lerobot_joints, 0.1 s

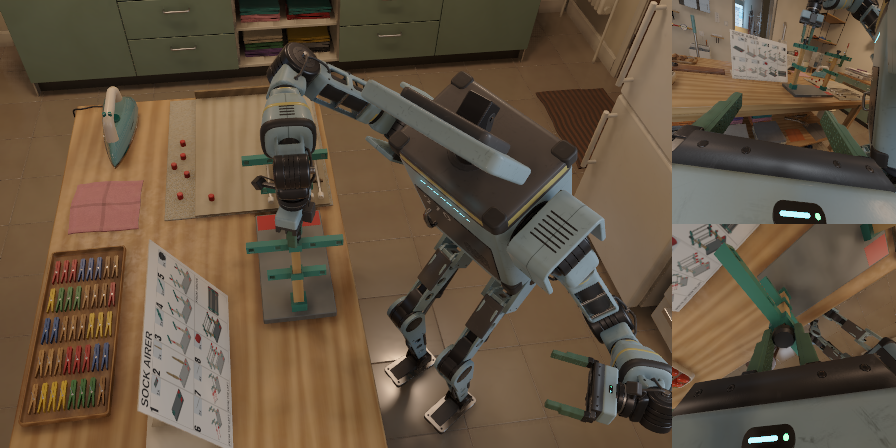R joints 155 29 -115 98 -56 84 111, 479 -143 298, -1 -2 -100, -79 -61 2, 29. L joints -6 17 69 119 -46 100 -64, 214 422 186, 56 -83 -1, -83 -56 0, 110. Torso joints 418. Base. Camera 967 618 1384, -41 -51 -76, -79 61 2
{"right_j1.pos": 155.1, "right_j2.pos": 29.1, "right_j3.pos": -115.2, "right_j4.pos": 98.1, "right_j5.pos": -56.5, "right_j6.pos": 84.0, "right_j7.pos": 111.4, "right_grip.pos": 26, "left_j1.pos": -5.5, "left_j2.pos": 17.3, "left_j3.pos": 68.8, "left_j4.pos": 118.6, "left_j5.pos": -45.8, "left_j6.pos": 100.3, "left_j7.pos": -63.8, "left_grip.pos": 100, "t1.pos": 417.6, "forward.pos": 0.0, "left.pos": 0.0, "turn_left.pos": 0.0}

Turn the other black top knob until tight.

{"right_j1.pos": 158.2, "right_j2.pos": 27.7, "right_j3.pos": -119.3, "right_j4.pos": 98.4, "right_j5.pos": -54.2, "right_j6.pos": 81.6, "right_j7.pos": 137.4, "right_grip.pos": 0, "left_j1.pos": -5.5, "left_j2.pos": 17.3, "left_j3.pos": 68.8, "left_j4.pos": 118.6, "left_j5.pos": -45.8, "left_j6.pos": 100.3, "left_j7.pos": -63.8, "left_grip.pos": 100, "t1.pos": 417.6, "forward.pos": -0.1, "left.pos": -0.2, "turn_left.pos": 0.0}
